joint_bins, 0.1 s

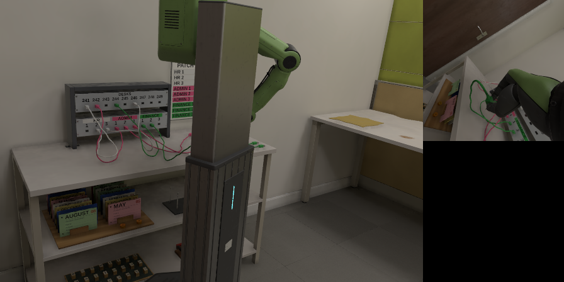R joints -63 41 100 38 -6, 160 -279 903, 61 8 -79, 52 71 48, 2, tips 17 36 124, 16 60 125, 6 45 62, -10 43 56. Torso joints 858. Base. Camera -685 992 1352, 50 -81 -30, -84 -54 7

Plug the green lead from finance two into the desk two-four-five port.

129 136 132 129 115 0 126 128 128 128 128 128 128 128 128 128 128 128 128 128 128 128
